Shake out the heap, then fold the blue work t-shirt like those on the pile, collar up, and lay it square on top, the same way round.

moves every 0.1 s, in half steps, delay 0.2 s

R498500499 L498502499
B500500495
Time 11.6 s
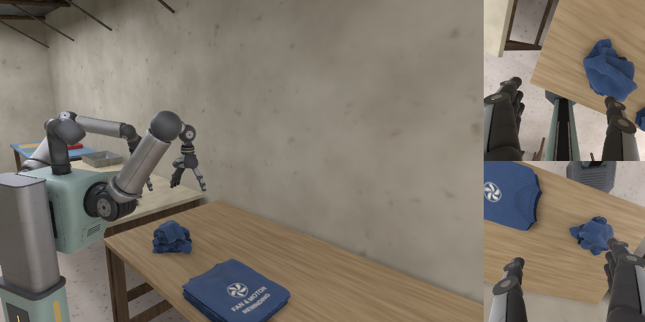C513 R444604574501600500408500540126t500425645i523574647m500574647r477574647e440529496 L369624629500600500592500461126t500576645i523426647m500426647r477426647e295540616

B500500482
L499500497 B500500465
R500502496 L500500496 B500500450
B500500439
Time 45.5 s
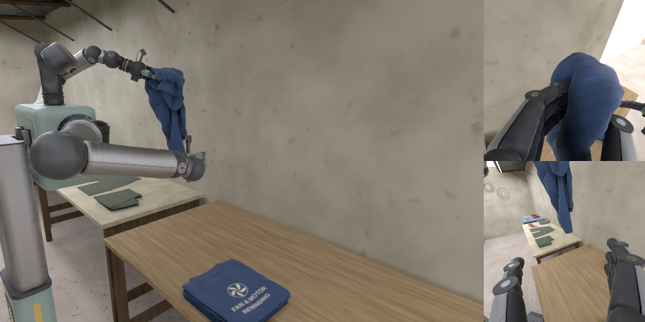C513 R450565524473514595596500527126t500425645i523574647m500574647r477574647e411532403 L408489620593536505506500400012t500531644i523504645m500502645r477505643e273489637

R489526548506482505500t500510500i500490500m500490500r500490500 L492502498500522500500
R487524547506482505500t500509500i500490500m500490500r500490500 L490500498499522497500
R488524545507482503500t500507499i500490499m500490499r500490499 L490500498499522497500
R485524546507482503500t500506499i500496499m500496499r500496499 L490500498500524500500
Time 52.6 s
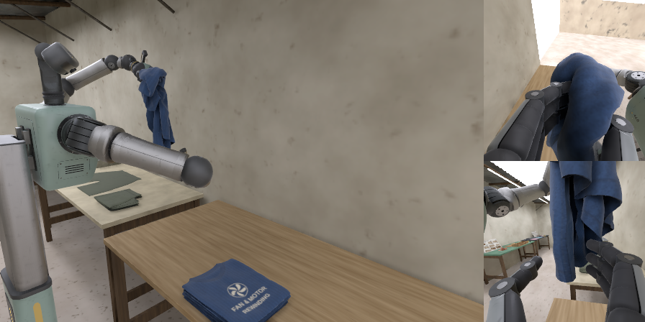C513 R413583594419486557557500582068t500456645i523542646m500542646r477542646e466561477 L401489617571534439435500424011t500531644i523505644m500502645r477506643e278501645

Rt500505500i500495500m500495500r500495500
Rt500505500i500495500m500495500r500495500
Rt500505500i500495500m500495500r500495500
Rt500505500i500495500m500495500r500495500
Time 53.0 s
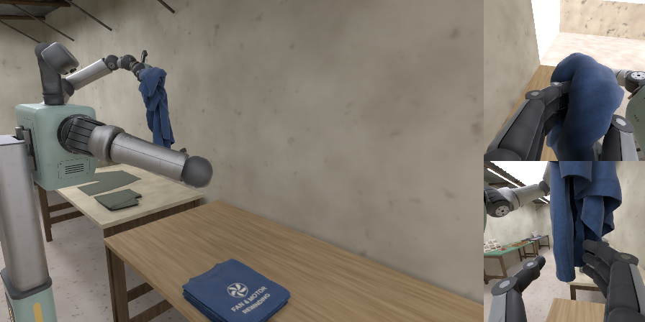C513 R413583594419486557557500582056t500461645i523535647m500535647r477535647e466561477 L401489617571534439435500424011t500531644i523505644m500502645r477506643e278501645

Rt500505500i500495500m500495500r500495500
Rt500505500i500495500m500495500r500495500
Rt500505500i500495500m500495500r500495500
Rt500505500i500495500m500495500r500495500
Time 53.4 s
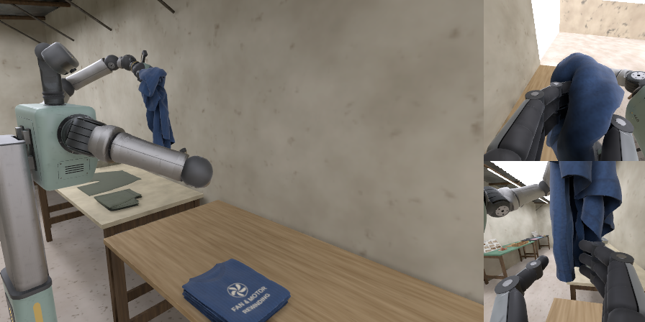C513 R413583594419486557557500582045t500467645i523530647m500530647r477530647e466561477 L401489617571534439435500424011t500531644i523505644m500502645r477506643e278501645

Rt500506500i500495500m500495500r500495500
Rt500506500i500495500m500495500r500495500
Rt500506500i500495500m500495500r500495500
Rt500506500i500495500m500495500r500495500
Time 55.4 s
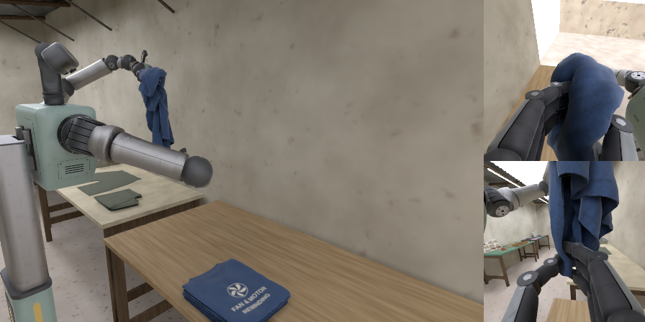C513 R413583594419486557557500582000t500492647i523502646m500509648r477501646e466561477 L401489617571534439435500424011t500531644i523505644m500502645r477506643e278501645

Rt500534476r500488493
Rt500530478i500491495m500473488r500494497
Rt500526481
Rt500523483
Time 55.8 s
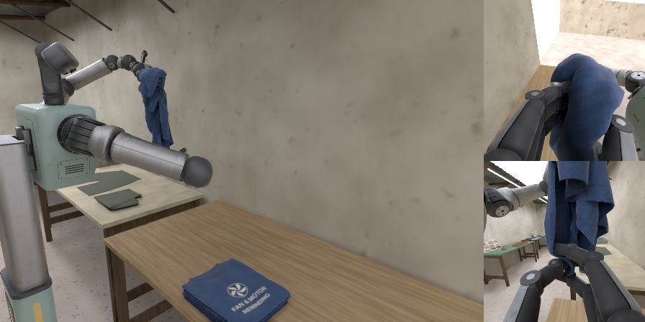C513 R413583594419486557557500582000t500502642i523492641m500515650r477487638e466561477 L401489617571534439435500424011t500531644i523505644m500502645r477506643e278501645

hold
hold
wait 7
R507486490498502499500 L492500503
R517470482499506497500e505472471 L482502509498498499500
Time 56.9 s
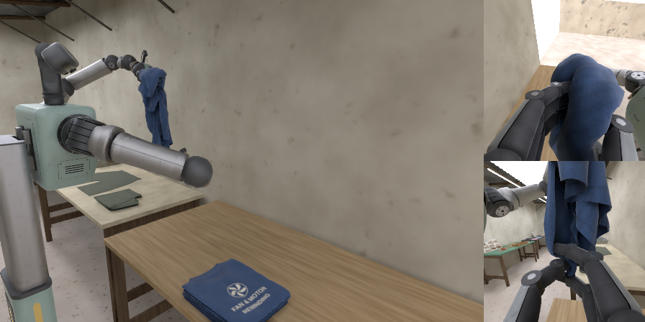C513 R413583594419486557557500582000t500503641i523492641m500515650r477487639e466561477 L401489617571534439435500424011t500531644i523505644m500502645r477506643e278501645

R528452473498510495500 L473504516498494499500
R533440467495510496500i500496498 L467506518500494500500
R538432467495512496500 L466510521500494500500
R537430469496514494500m500469486 L467512522500494500500e467508491
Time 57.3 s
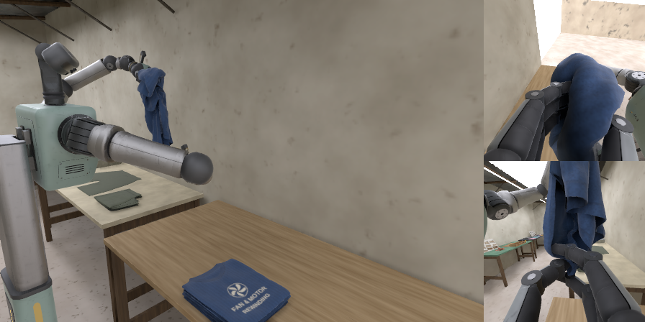C513 R417575590422489561561500579000t500504641i523489639m500516650r477487639e466554467 L398490620573534441437500422011t500531644i523505644m500502645r477506643e273504644

R536426470496514494500 L468514520500494500500
R532430473495512496500t500521484 L470516517500494500500
R523440480495510496500t500521484i500499500m500467486r500499500 L475514515500494500500
R515448487497508496500 L480512510500496500500
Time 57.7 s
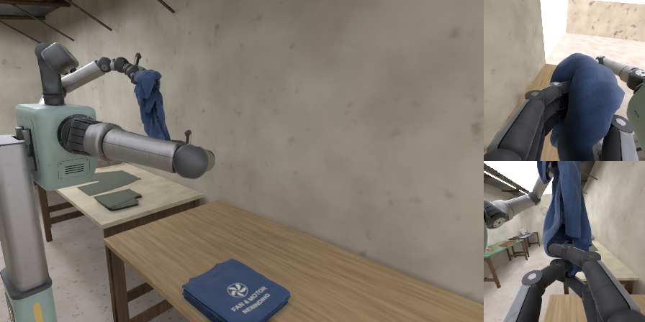C513 R426560584428494569569500572000t500505641i523487639m500517650r477487639e463546454 L391493625576534444441500419011t500531644i523505644m500502645r477506643e266506643

R513454491497508496500e491494478 L483512508500496500500
R510458493497508496500t500522484i500499500r500499500e491514482 L486512507500496500500
R505462494499506497500m500466485e491532487 L487510505
R502466496499506497500e493542497 L488508501500498500500
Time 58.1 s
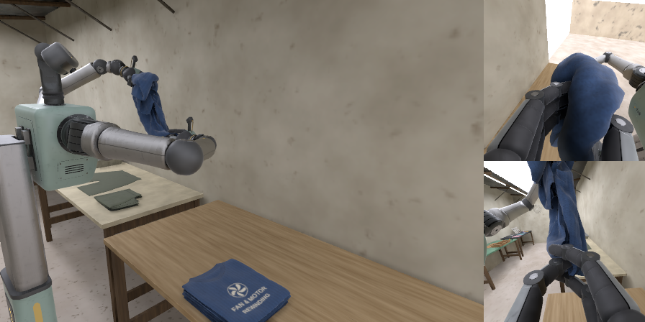C513 R430548581433498574574501567000t500505641i523486639m500518651r477487639e461544449 L387495628578534448444500417011t500531644i523505644m500502645r477506643e262509642

R504466497497506496500e493546501 L490508502500498500500
R506466496497506496500e494548508 L489510504500498500500
R504462497497506496500e495558520 L488512503500496500500
R504454497497508496500e497570539 L486514502t500469488
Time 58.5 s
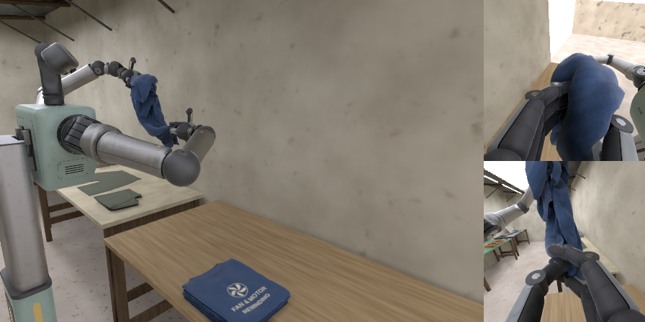C513 R431541581436501577577501564000t500506642i523486639m500518651r477486639e460554449 L385497630579534449446500416011t500531644i523505644m500502645r477506643e259511641

R505446498495510496500e499582564 L485516504500496500500
R507446499494512495500e501582593 L487518505
R507446499494512495500e500576628 L488520503500496500500
R507448499495510496500e496562664 L486520502
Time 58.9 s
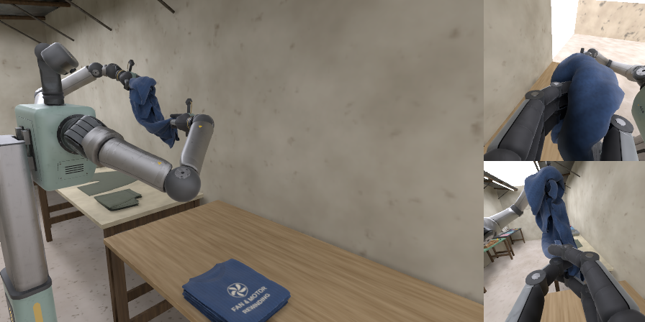C513 R432531581441505580580501559000t500506642i523486639m500518651r477486639e460570462 L383500631581534452449500414011t500531644i523505644m500502645r477506643e256514641

R505458498495508496500e491538666 L486520502500498500500
R501476498495506496500t500521483e494508612 L488516501500498500500
Re498498547 L494508499
hold
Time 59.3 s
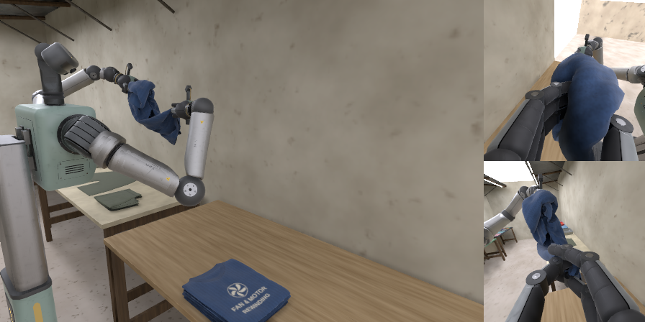C513 R434521581446509584584501554000t500506642i523486639m500518651r477486639e458579492 L381504632582534453450500413011t500531644i523505644m500502645r477506643e253517640

hold
hold
hold
hold
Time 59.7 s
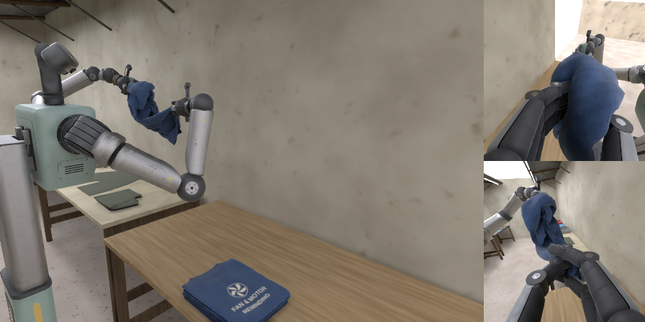C513 R434521581447510584585501553000t500506642i523486639m500518651r477486639e458579493 L380505632582534454451500413011t500531644i523505644m500502645r477506643e253517640

hold
hold
hold
hold
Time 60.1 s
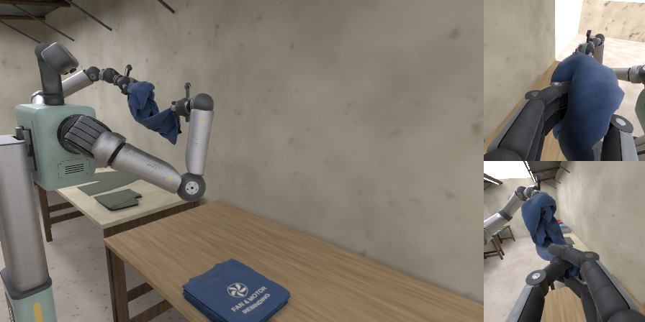C513 R433521581447511584585501553000t500507642i523486639m500519652r477486639e458579493 L380505632582534454451500413011t500531644i523505644m500502645r477506643e253517640

hold
hold
hold
hold
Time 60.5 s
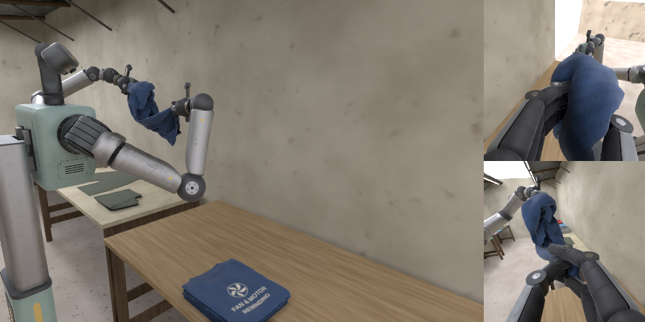C513 R433521581447511584585501553000t500506642i523486639m500518651r477486639e458579493 L380505632582534454451500413011t500531644i523505644m500502645r477506643e253517640

hold
hold
hold
hold
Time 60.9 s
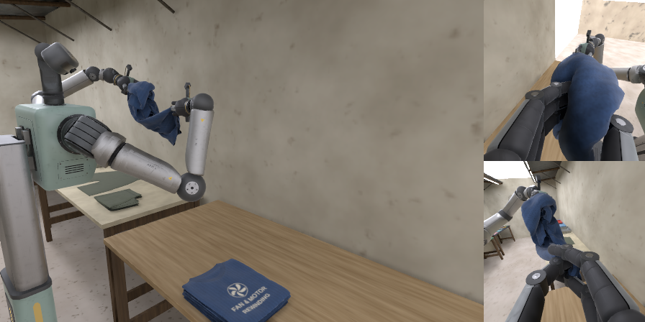C513 R434521581447510584585501553000t500507642i523486639m500519652r477486639e458579493 L380505632582534454451500413011t500531644i523505644m500502645r477506643e253517640

hold
hold
hold
hold
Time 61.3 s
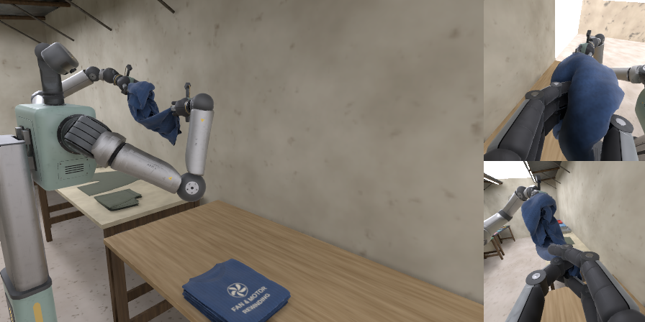C513 R433521581447511584585501553000t500507642i523486639m500519652r477486639e458579493 L380505632582534454451500413011t500531644i523505644m500502645r477506643e253517640

hold
hold
hold
hold
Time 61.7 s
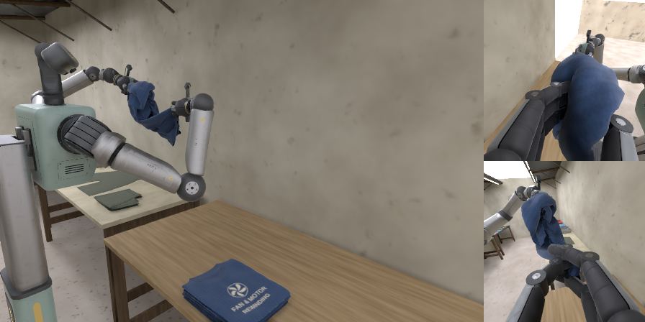C513 R433521581447511584585501553000t500506642i523486639m500519652r477486639e458579493 L380505632582534454451500413011t500531644i523505644m500502645r477506643e253517640

hold
hold
hold
hold
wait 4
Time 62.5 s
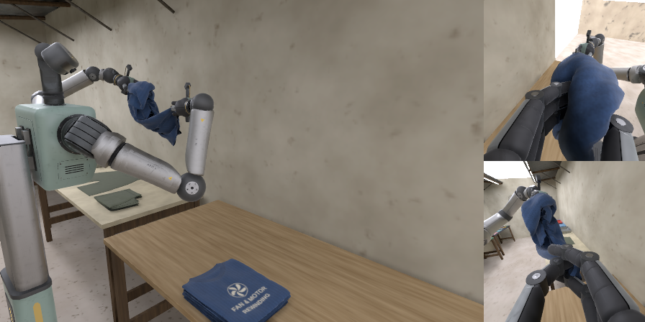C513 R433521581447511584585501553000t500506642i523486639m500519652r477486639e458579493 L380505632582534454451500413011t500531644i523505644m500502645r477506643e253517640

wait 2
R498496499503498493500e507490494 L499500497499498502500t500473491i500506496m500509495r500505497
R498490499507498486500e513478486 L499500497497498505500t500492499i500481504m500484503r500480505
R496482500509498476500e521462479 L497502496497496507500t500515501i500454504m500456503r500452505
R496478500512498470500e524452472 L497502496498496510500t500525501i500451502m500454501r500450503
R495474502513498467500e524448472 L496502498497496512500t500530500i500463499m500463498r500463499
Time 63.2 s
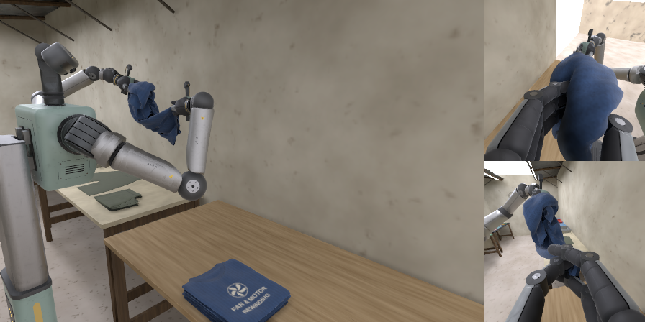C513 R433519582447512584584493554000t500507641i523486639m500519652r477486639e461575491 L380505632582536454452498412018t500528644i523494647m500493648r477495646e254516640

R495474502513498467500e522448468 L496502498497496512500t500518499i500479497m500478497r500479497
R496476503513498467500e519448469 L496506498495494511500t500507499m500490498
R496476503513498467500e516450476 L496508498495494511500t500501500
R495474502513498467500e514448476 L495508497497496512500
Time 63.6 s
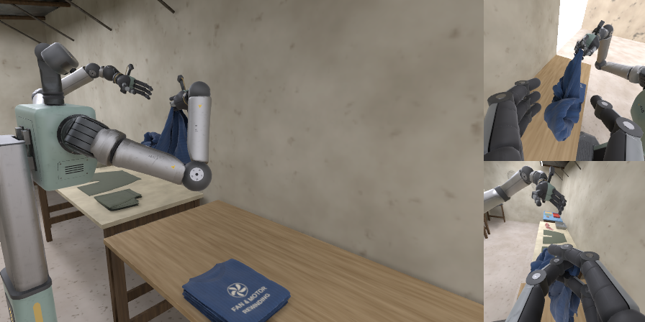C513 R433514583449518584578468554000t500507641i523486639m500519652r477486639e466563484 L380505632580541456455492411088t500555645i523450647m500449647r477450647e255514640

R495476502515498467500 L495508497497496512500
R495478502513498467500 L495506497497496512500
R494476504513498467500e508458497 L496508500497496512500
R496478505513498467500e507454486 L495510502497496512500
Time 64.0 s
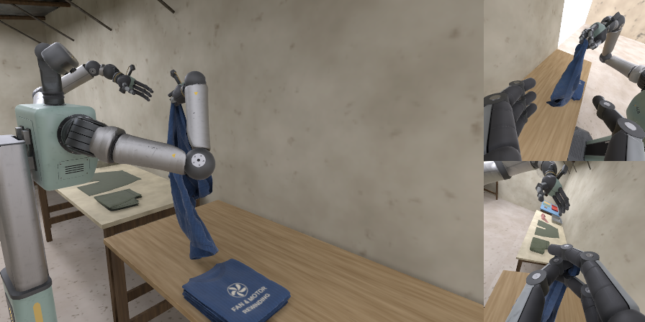C513 R432509584453522585566444551000t500507641i523486639m500519652r477486639e468553482 L379507632578546458460485410091t500555645i523447647m500447647r477447647e256511640

R496478505513498467500e505460494 L494510499495494511500t500499500
R495476502513496468500e504468506 L494508499493492510500
R494476504513496468500e503468508 L491510500490490513500
R494478504511494472500e503464499 L488512503481486513500
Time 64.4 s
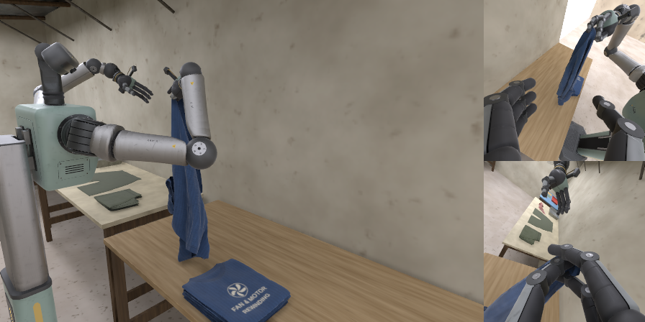C513 R432503585457525587549425546000t500508641i523486639m500519652r477486639e469544481 L378509633575551459465479409090t500555645i523447647m500447647r477447647e257510640

R494476504508494473500e504456497 L485514504476484513500
R496478505507494475500m500464484e502460501 L479518508474482512500
R496476505508494473500 L475516510472480513500
R493480506506492474500 L473520511472480513500
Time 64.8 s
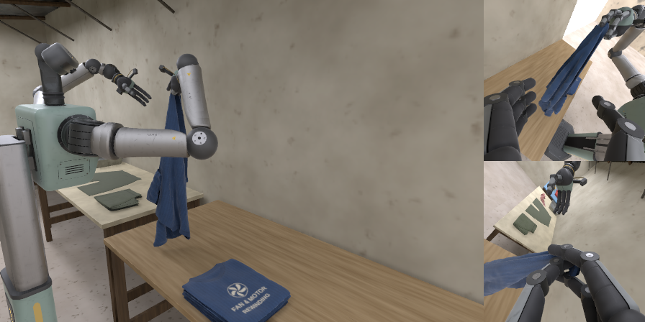C513 R431498587459528587529414542000t500507641i523486639m500519652r477486639e470536481 L376511634575552459477462410090t500554645i523447647m500447647r477447646e255512639

R495478506506492474500e498460508 L469524514474482514500
R495478506507494475500e497460496 L466524517474482514500
R496478505507494475500e496464503 L464524516474482514500
R494476504508494473500e496464509 L462526515474480514500
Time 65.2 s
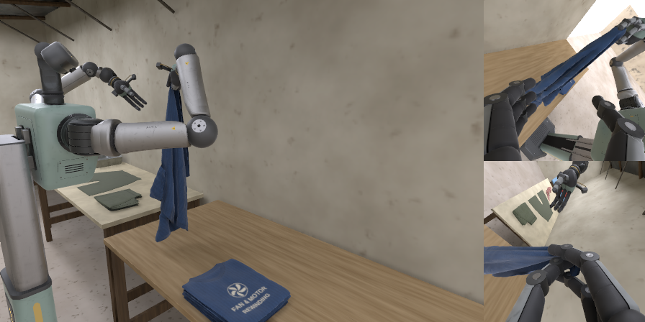C513 R431494589461533586510408539000t500507641i523486639m500519652r477486639e469528482 L370516638575551459494443418090t500554645i523447647m500447647r477447646e251517638

R494478504508494473500e494462504 L461528517474480514500
R495478506508492473500e493460497 L460528519472482513500
R496478505507492475500 L463528518472482513500
R496480505507494475500 L464528516474482514500
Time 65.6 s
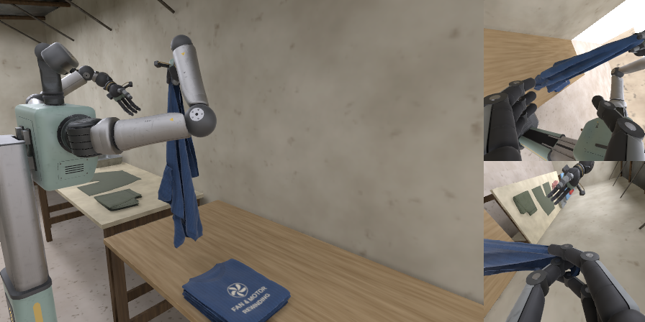C513 R430489590463536586489407534000t500508641i523486639m500520652r477486639e468519483 L362521642576551460512428432090t500554645i523447647m500447647r477447646e246523636

R496482505507494475500 L465528514474482512500
R496480505507494475500e491466500 L466528515474480514500
R496480505507494475500e488460492 L469528514474480514500
R495480502508494473500e489466495 L473528511474482514500
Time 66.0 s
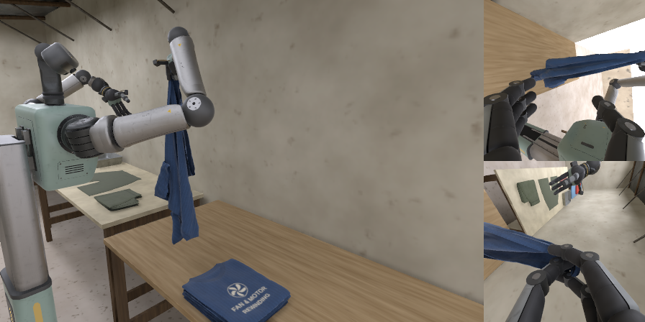C513 R429484592466538586470409528000t500507641i523486639m500519652r477486639e466512485 L354528646577550460528417451090t500554645i523447647m500447647r477447646e242529634

R495482502508492473500 L477528507474482514500
R496484503507492475500 L482526505474482514500
R498484504507492477500 L485526504472482513500
R496484503506492478500 L485526504471484511500
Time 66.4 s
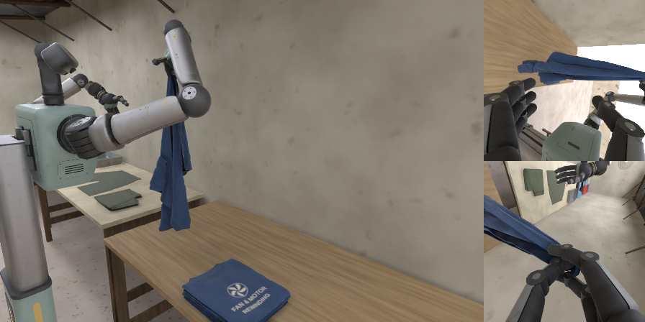C513 R429480593469540586451416522000t500508641i523486639m500519652r477486639e464506485 L349533649577550461542413474090t500554645i523447647m500447647r477447646e240533632

R496482500504490478500e487470499 L486526502471484511500
R496484500504490478500e486466493 L486526502471484511500
R497482501506490478500t500518485e486470496 L486528502470484512500
R496484503506490478500 L487526500470484512500
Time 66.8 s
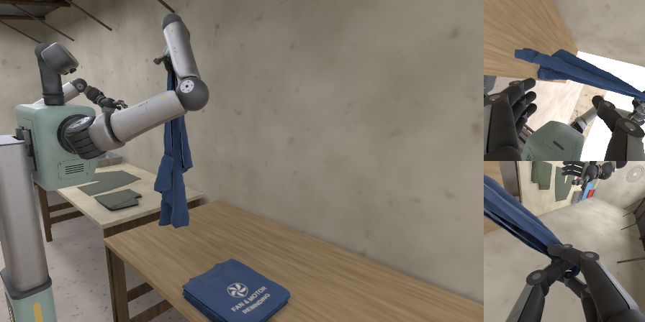C513 R428476594470543585436425515000t500508640i523486639m500520652r477486639e462500485 L346539650578548460552415499090t500554645i523447647m500447647r477447646e238536630

R496484503506490478500 L488526501471484511500
R496486503506492478500 L488528503471484511500
R497486501506492478500 L486528502471484511500
R497484501506490478500 L487526500473484511500
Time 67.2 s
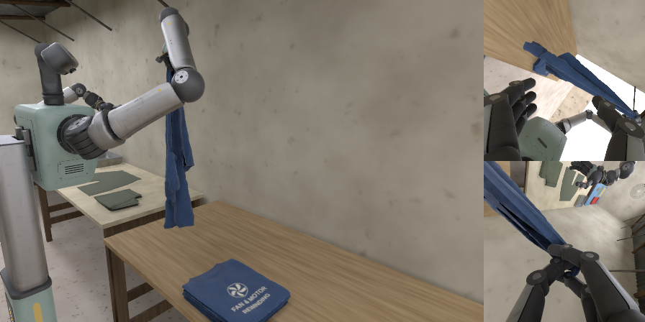C513 R428473596471544585423436507000t500508640i523486639m500519652r477486639e459495486 L343545651579545459557422525090t500554645i523447647m500447647r477447646e235540628

R496484500504490478500e484474497 L489528499470484512500
R497486501504490478500e481470489 L491528500470484512500
R498486499506490478500e484474492 L489526499471484511500
R496486498505490480500 L489528499471484511500
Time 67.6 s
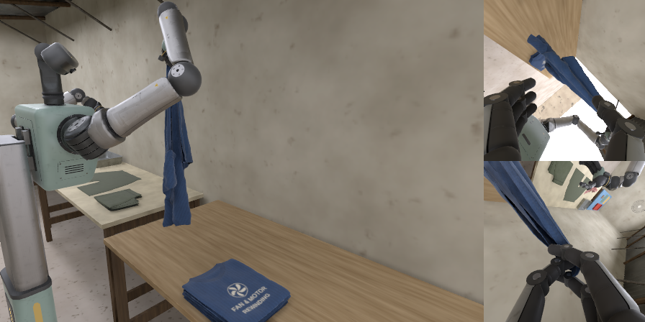C513 R428469597473546584413450499000t500509640i523486639m500520652r477486639e456490486 L341551652580543458559436548090t500554645i523447647m500447647r477447646e234543626

R497486501506490478500 L491528500471484511500e495522491
R497488501506490478500 L492530498471484511500
R497488501506490478500 L494528499471486511500
R496486498506490478500 L493530497470484512500
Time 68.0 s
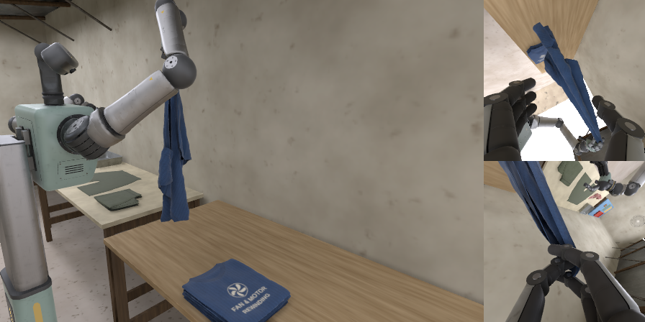C513 R427466598474548584407465491000t500508640i523486639m500519652r477486639e453486486 L339556652582540459557453568090t500554645i523447647m500447647r477447646e232547623

R496486498506490478500 L493528497470484512500
R496488498504492478500 L495528497471484511500
R498488499504492478500 L496528498473484511500
R498492499504492482500 L497522496478488509500
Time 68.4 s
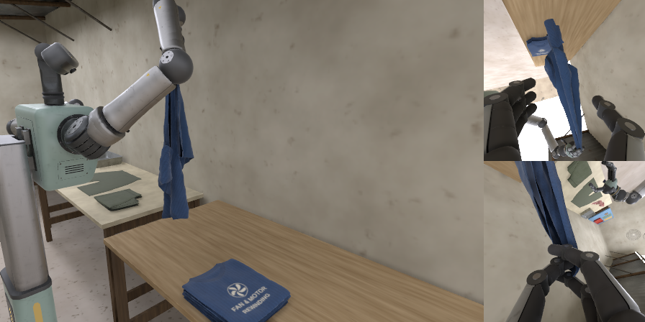C513 R427464598475549584403480483000t500509640i523486639m500520652r477486639e450482487 L338563652583538460551475582090t500554645i523447647m500447647r477447646e230550621

R498494499503494488500 L498516495484492506500
L500510496492496503500
L500504496497498501500
hold
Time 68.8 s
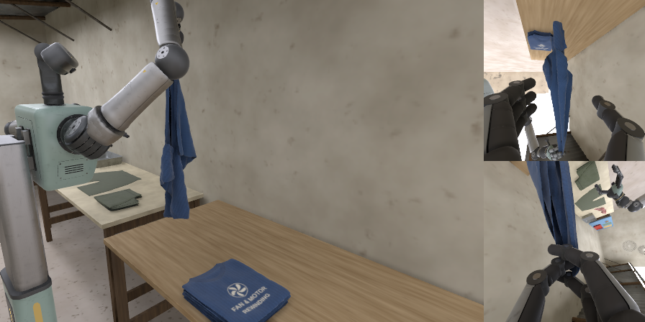C513 R427462599477550584403492478000t500509640i523486639m500520652r477486639e449480488 L338567652584537461545492589090t500554645i523447647m500447647r477447646e230552619

hold
hold
hold
R499500493
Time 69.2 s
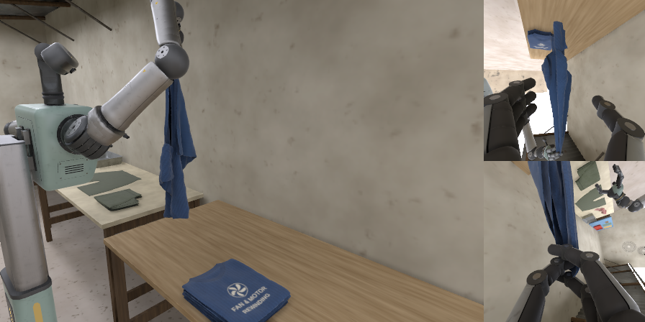C513 R427462599477550584403492478000t500509640i523486639m500520652r477486639e449480488 L338567652584537461544492589090t500554645i523447647m500447647r477447646e230552619

L498498495
R499500493
hold
hold
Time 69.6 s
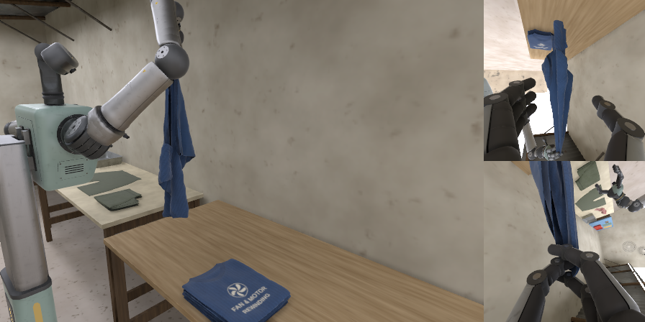C513 R427462599477550584403492478000t500509640i523486639m500520652r477486639e449480487 L338567652584537461545492589090t500554645i523447647m500447647r477447646e229552619

hold
hold
hold
hold
